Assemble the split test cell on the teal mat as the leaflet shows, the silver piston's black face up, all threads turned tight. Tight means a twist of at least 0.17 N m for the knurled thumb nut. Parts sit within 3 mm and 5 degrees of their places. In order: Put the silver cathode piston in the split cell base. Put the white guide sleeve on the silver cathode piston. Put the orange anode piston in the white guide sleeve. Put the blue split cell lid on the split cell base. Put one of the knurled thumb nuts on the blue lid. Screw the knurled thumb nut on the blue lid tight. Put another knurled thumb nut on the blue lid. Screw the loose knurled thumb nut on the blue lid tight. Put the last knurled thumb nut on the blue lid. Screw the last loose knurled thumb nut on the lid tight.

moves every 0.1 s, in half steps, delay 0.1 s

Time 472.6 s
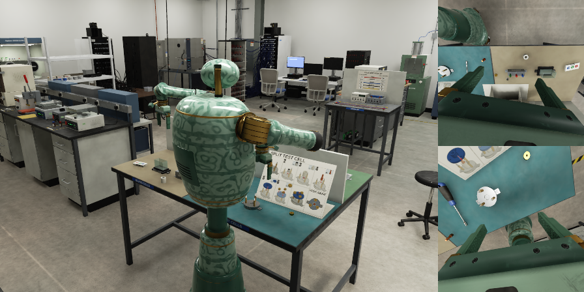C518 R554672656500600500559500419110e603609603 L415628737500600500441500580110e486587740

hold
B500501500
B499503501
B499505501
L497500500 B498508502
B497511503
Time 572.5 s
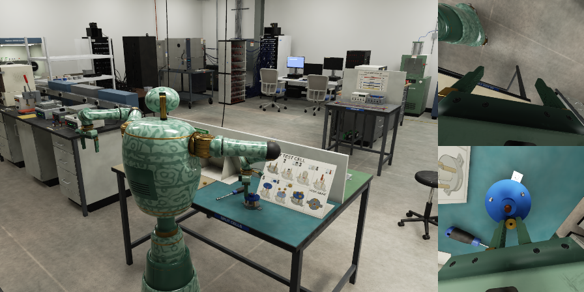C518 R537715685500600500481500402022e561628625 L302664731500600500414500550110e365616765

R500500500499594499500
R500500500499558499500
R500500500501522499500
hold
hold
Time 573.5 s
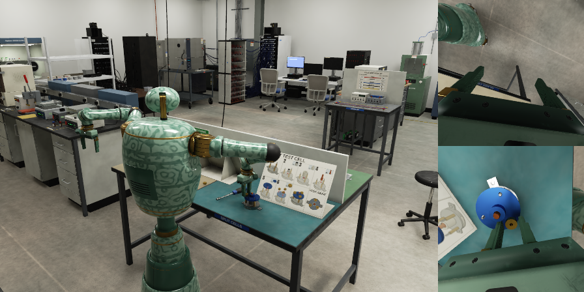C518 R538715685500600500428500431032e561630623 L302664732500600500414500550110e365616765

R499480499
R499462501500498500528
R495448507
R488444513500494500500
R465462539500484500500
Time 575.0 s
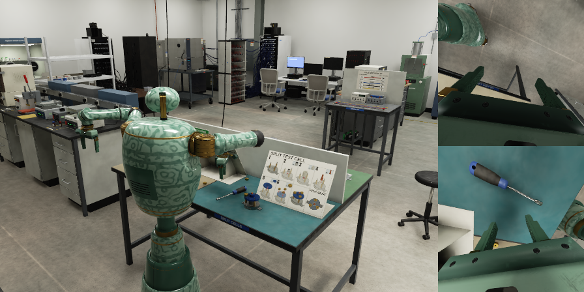C518 R502704726500600499479499402060e548627671 L302664732500600500414500550110e365616765

R427500586503464500500
R427500586503466500500
R427502586503466500500
R430514583500466500500
R437530574500468500500
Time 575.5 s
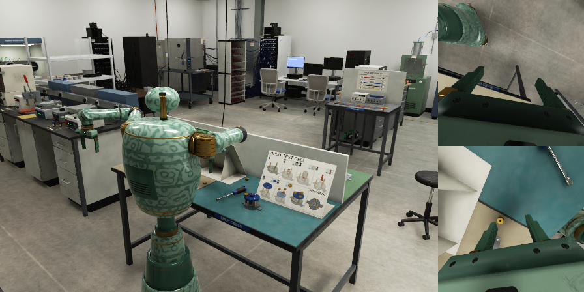C518 R482704749500600499511499401060e526628692 L302664732500600501414500550110e365616765

R457556551503478500500
R480574526503490500500
R498572507503496500500
R503552500
R504528499
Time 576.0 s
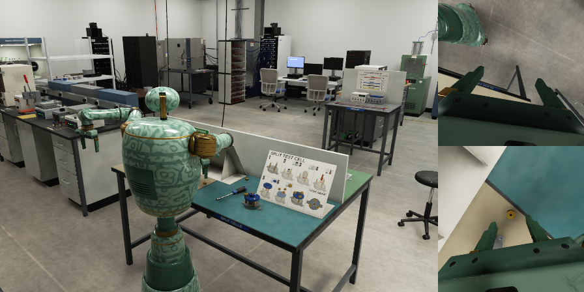C518 R474719758500600499525499403060e508638700 L302664732500600500414500550110e365616765

hold
R503502500
hold
R500502500500500500482
R497512500
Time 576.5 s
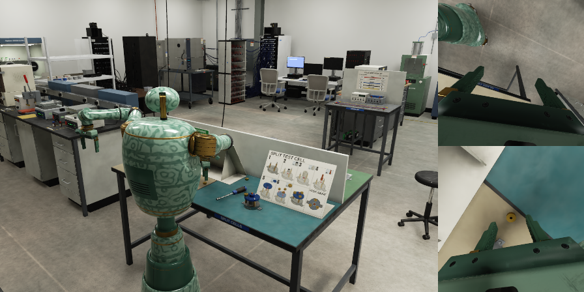C518 R474722758500600500525500403060e507640699 L302664732500600500414500550110e365616765

R495526497
R495530497503500500500
R496528498
R500526500
R500524500500500500500
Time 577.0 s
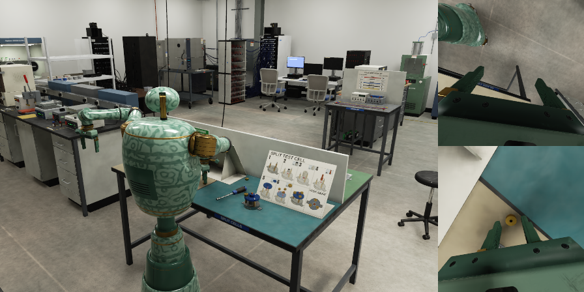C518 R473728758500600501524501403042e505644699 L302664732500600500414500550110e365616765

R500514500
hold
hold
hold
R501498499500500500473
hold
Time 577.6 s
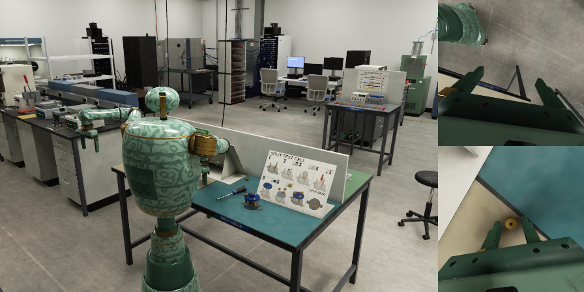C518 R473731758500600500524500403042e504646699 L302664732500600500414500550110e365616765

hold
R500500500
hold
hold
R499476499500500500490
R499450499
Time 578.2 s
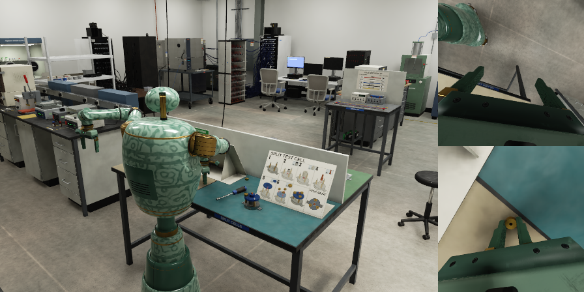C518 R473730758500600500524500403023e504646699 L302664732500600500414500550110e365616765

R500424500
R501408499
R506398495499504501500
R512398489499510501500
R525418477499520501500
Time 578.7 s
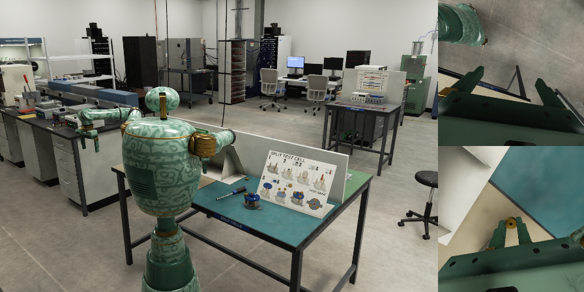C518 R474709757500600501523501403023e511633699 L302664732500600500414500550110e365616765

R539442466497530500500e558466472
R545470457497534500500
R548488458500536500500
R548498458500536500500
R548500458499536501500
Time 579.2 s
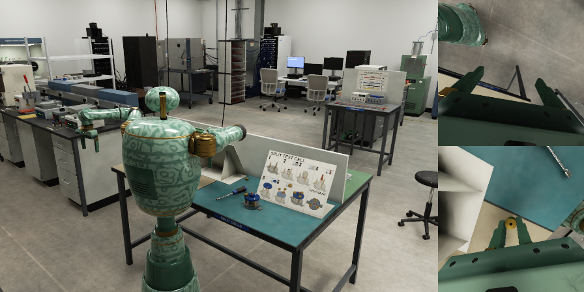C518 R484698748500600501495501400023e526625693 L302664732500600500414500550110e365616765

R546500459497536500500
R548500458499536499500
R548498458499536499500
R545498457500536500500
R546500459500536500500
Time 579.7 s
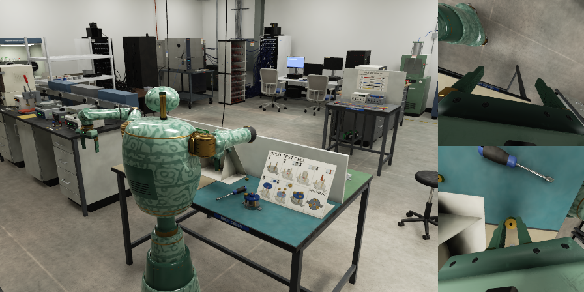C518 R497698737500600501463501407023e538625683 L302664732500600500414500550110e365616765

R548500458499536501500
R546500459499536501500
R548498458499536499500
R547498456499536499500
R545498457500534500500
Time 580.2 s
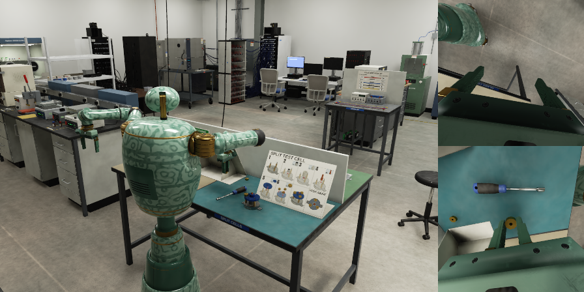C518 R509698727500600501435500424023e549625670 L302664732500600500414500550110e365616765

R546500459500536500500
R546500459500536500500
R546498459499534501500
R546498459497536500500
R546498459499536499500
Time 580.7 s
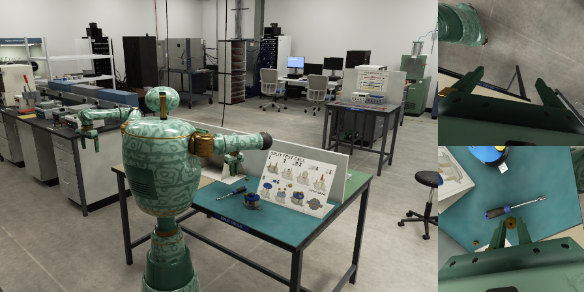C518 R521698716499600501414500449023e556626656 L302664732500600500414500550110e365616765

R546500459500536500500
R545500457500536500500
R547500456500536500500
R546498459499534499500
R546498459499536499500
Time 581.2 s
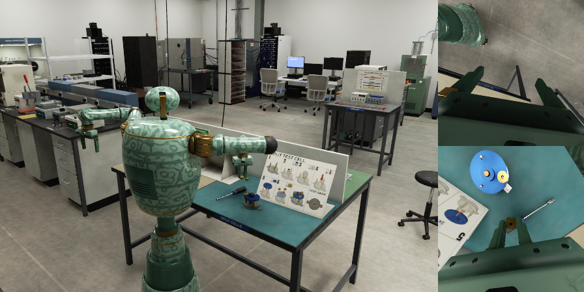C518 R534698705500600501402500480023e560626641 L302664732500600500414500550110e365616765

R546498459500536500500
R546500459500536500500
R548500458500536500500
R546502459499534499500
R539516463499530499500
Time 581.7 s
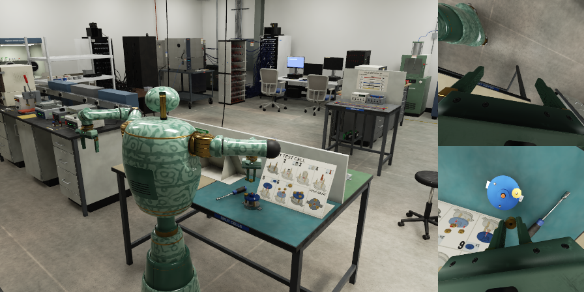C518 R546698694500600501401500512023e561626626 L302664731500600500414500550110e365616765

R530534471500524500500
R518542484500514500500
R506540495
R500526500
hold
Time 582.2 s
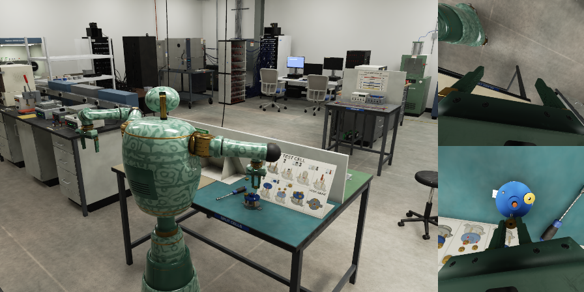C518 R551707689500600500404500527023e561629621 L302664731500600500414500550110e365616765

hold
R499498499
hold
hold
R499510501
R499520501
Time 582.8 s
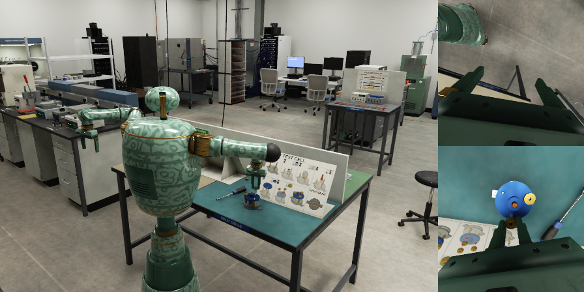C518 R551707689500600500404500527023e561629621 L302664732500600500414500550110e365616765

R499524501
R500520500
R500516500
R500512500
R499512499
